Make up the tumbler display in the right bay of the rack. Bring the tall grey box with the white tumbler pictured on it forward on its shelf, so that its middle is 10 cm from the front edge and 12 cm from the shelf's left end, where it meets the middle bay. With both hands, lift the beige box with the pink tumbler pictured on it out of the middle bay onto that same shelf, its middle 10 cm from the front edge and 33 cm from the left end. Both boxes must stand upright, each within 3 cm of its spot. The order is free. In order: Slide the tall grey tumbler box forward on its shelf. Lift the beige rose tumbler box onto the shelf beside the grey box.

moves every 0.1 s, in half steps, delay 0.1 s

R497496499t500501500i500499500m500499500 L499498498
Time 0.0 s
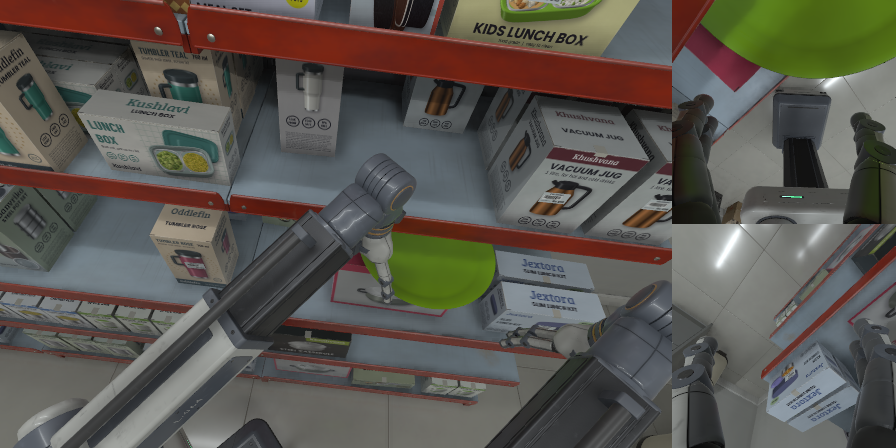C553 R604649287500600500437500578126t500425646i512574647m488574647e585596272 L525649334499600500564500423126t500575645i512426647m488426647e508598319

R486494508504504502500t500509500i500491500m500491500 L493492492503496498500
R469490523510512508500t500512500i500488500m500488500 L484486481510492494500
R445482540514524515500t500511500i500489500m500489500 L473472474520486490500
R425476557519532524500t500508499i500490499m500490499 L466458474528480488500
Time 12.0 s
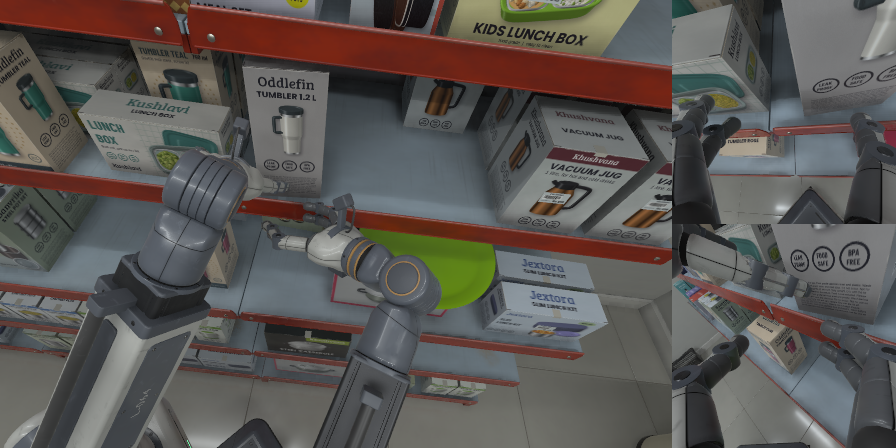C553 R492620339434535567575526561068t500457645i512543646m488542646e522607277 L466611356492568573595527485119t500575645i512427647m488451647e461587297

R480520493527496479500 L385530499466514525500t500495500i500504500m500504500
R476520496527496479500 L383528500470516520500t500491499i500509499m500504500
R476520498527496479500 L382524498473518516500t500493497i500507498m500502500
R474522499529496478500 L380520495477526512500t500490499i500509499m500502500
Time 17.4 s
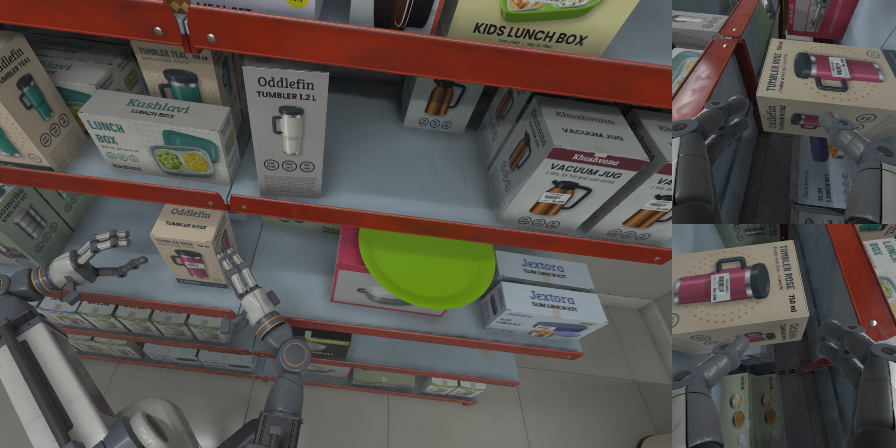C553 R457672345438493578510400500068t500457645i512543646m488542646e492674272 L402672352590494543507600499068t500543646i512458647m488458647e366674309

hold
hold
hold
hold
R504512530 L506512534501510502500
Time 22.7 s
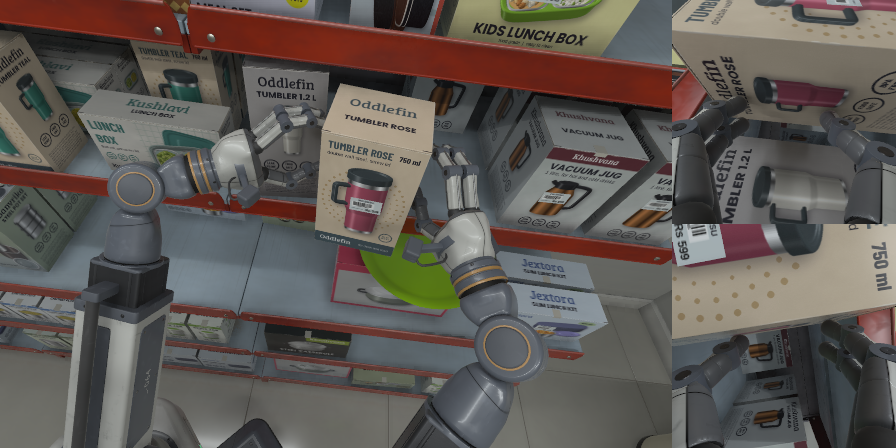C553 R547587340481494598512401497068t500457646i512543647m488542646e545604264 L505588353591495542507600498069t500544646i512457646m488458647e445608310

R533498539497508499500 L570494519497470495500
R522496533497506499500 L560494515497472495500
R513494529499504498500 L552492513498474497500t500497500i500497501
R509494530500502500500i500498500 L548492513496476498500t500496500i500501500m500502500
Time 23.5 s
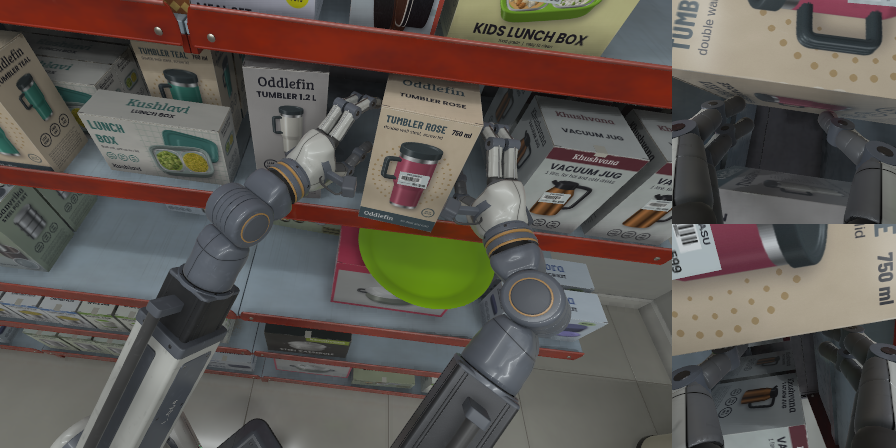C553 R562587354492496600512401497069t500455646i512541646m488542646e553602276 L521587364566495575510599497059t500538645i512458646m488465646e469607304

R492498556 L531498535496474498500t500499500i500505500m500497500
R490502564 L527504542497474499500t500503500i500503500m500496500
R487508568498492501500t500501500 L526510543497478499500t500504500i500501500m500496500
R484516563i500501501 L523518542497480499500t500504501m500497501
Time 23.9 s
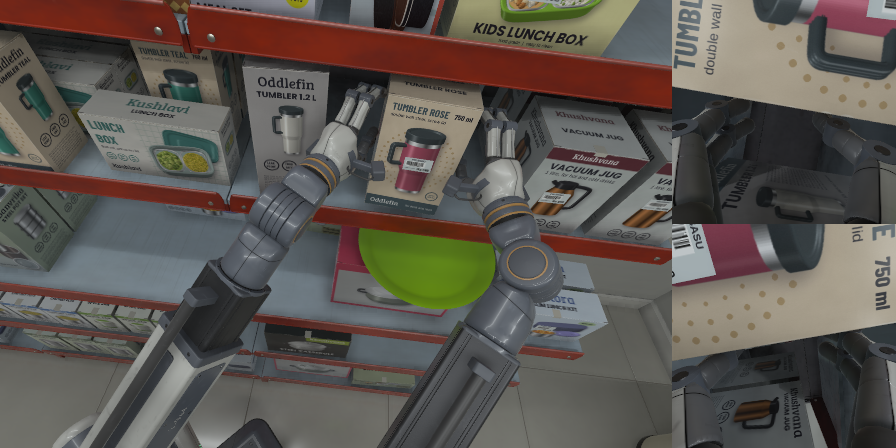C553 R565588364492496600512401497070t500454646i512540646m488542646e555602284 L523588373550496586512599498058t500537645i512460646m488463646e478606305

R481526554500492500500t500502500i500502501 L520528533500484500500t500504501i500499501m500497501
R478532541t500502500i500503500 L518536522500490500500t500505501m500498500
R477530523t500503500 L515534510500496500500
R476522510500494500500i500503500 L513526502500500500500m500499500
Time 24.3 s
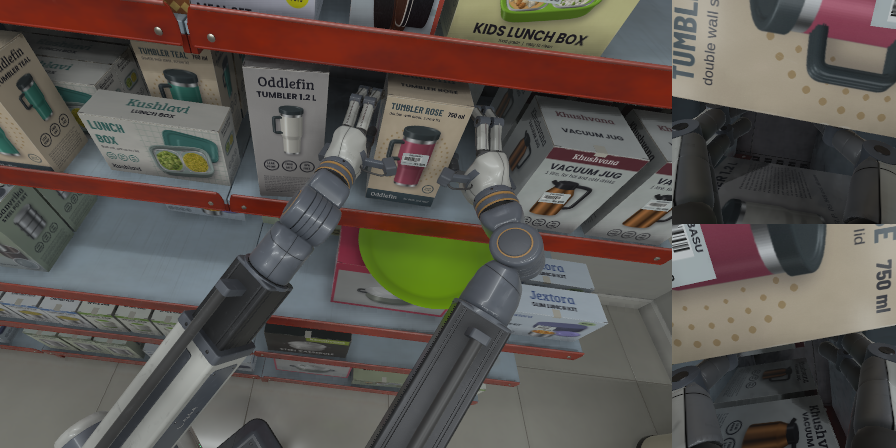C553 R566596374491497600512401498070t500454645i512540647m488542646e558607294 L524595381539497592512599499060t500537645i512460646m488460647e486611309

R475510505t500503500i500503500 L512514497i500499500
R476504507500494500500
Rt500498500i500498500 Lt500508501
Rt500497500i500496500 L512502497
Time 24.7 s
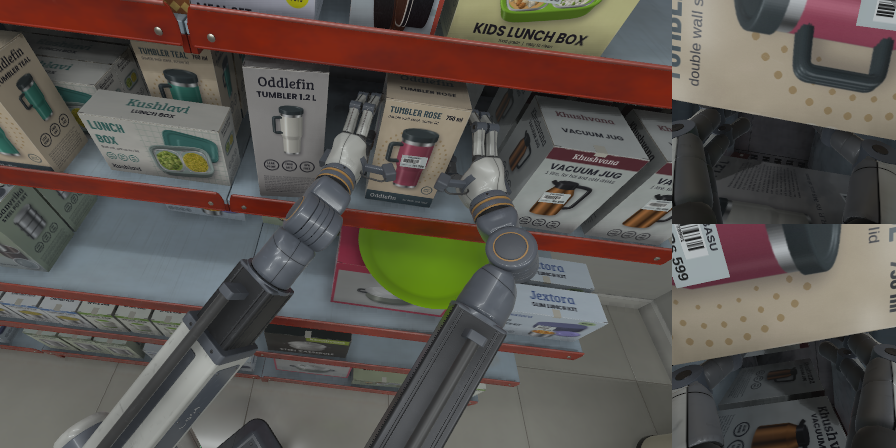C553 R566598374490496599512401498067t500460645i512546646m488542646e558610295 L524598381539496592512599499061t500534645i512454646m488459647e486614310

R480498505t500496500 L508502498
R497498502t500495501i500495501 L491500501t500508501
R512498500i500494501 L477500500
R516498495t500495501 L475498478501498502500
R511496487t500499500i500499500 L481496446505496504500t500503500i500500501m500499500
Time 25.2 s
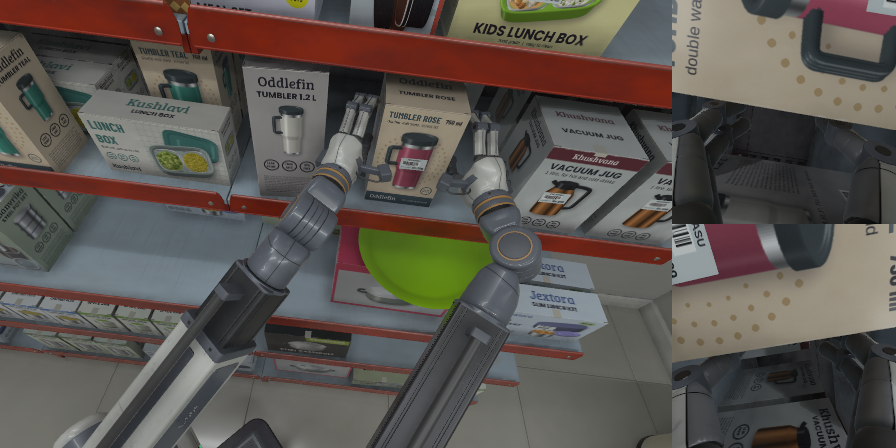C553 R566598375488497599512401498069t500456646i512543647m488542646e560610295 L522598381540497592512599498066t500541646i512457646m488459647e484614310

R508496479t500501500 L480496412509492507500
R510498471 L478498394509490507500
R514498450502502499500i500501500 L492494390506490506500
R514498426 L507492403502492503500
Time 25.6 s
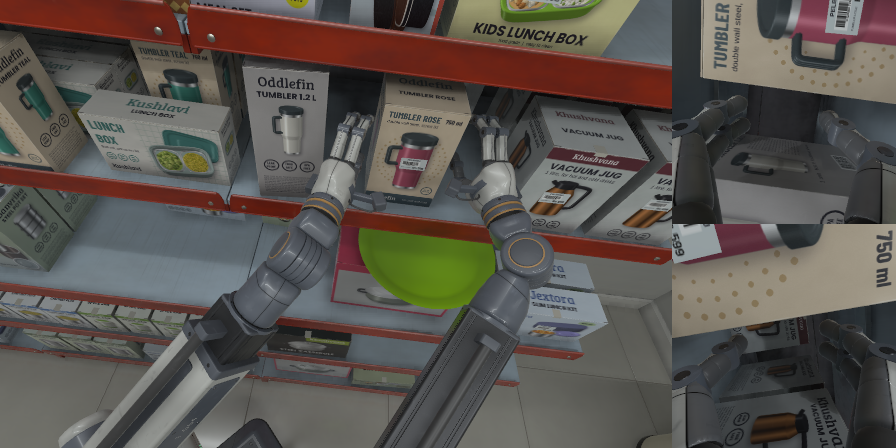C553 R569598371488497599512401498069t500456646i512541647m488542646e562610292 L518598364535494593508600504068t500543646i512457647m488458647e481617294

R503498405 L505492427499496503500
R492498393502502499500 L499494452497498502500i500500499
R487498401 L499494463
R488498418 L502494468497500499500
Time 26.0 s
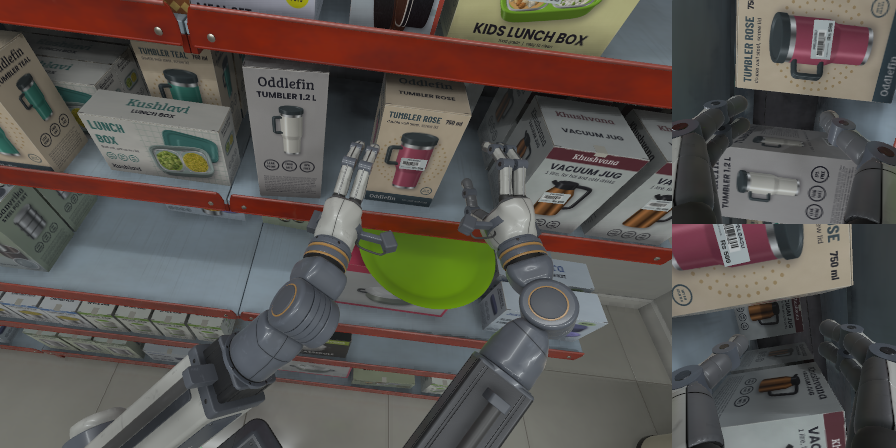C553 R570598352489495599512401497068t500456646i512542647m488542646e561611274 L519597348532495595505600504069t500543645i512457647m488458647e483616281

R493498441501500502500 L500496477
R496496458 L500496484
R497496479500500500500 L498496492
hold
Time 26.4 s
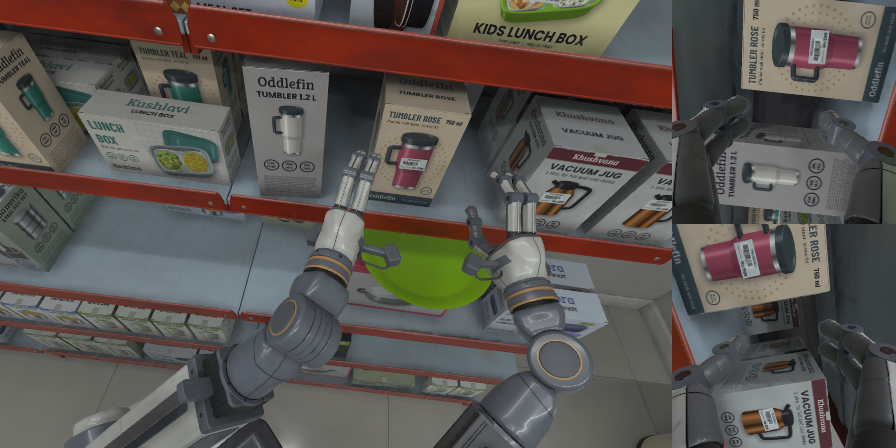C553 R569598337490495599512401496068t500456646i512542647m488542646e558613261 L520597342532496595505600503069t500543645i512457646m488458647e483615277

hold
L499498498
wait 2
R497498499 L497498499
L496498498
R497498499
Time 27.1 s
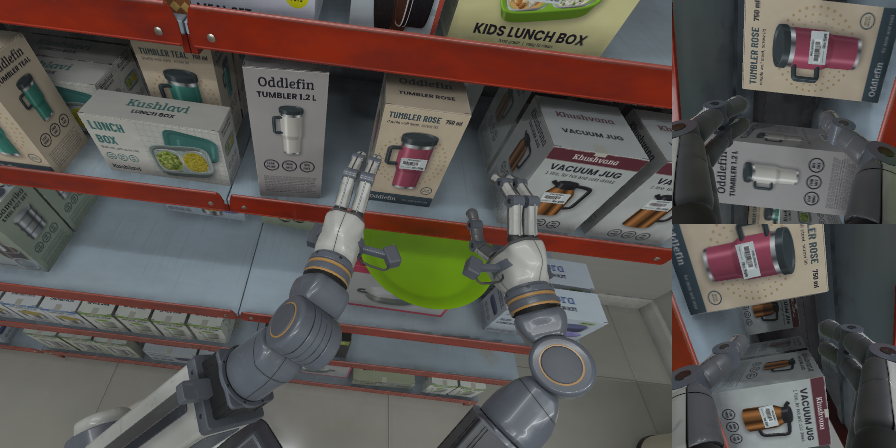C553 R569598337490495599512401496068t500456646i512542647m488542646e558613261 L519597342532496595505600503069t500543645i512457646m488458647e483616276

hold
hold
hold
hold
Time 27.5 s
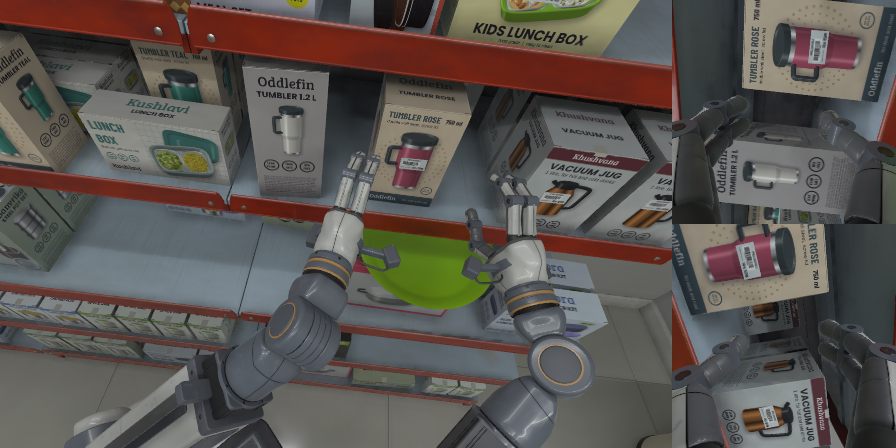C553 R569598337490495599512401496068t500456646i512542647m488542646e558613261 L519597342532496595505600503069t500543645i512457646m488458647e483616276

hold
hold
hold
hold
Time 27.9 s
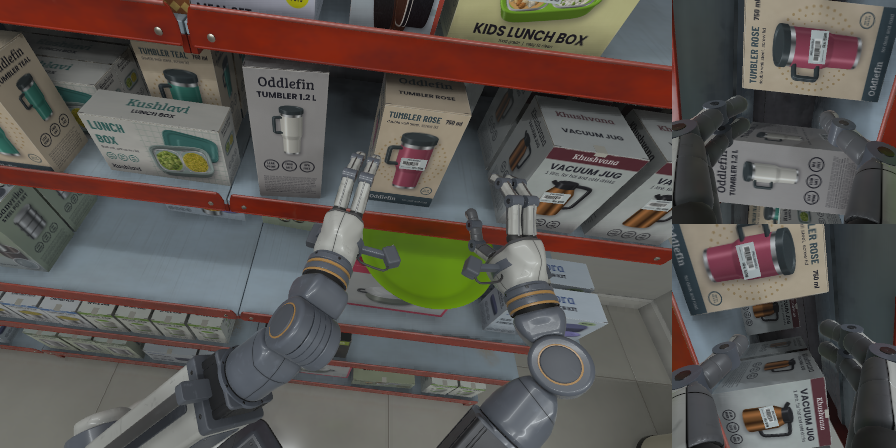C553 R569598337490495599512401496068t500456646i512542647m488542646e558613261 L519597342532496595505600503069t500543645i512457646m488458647e483616276

done
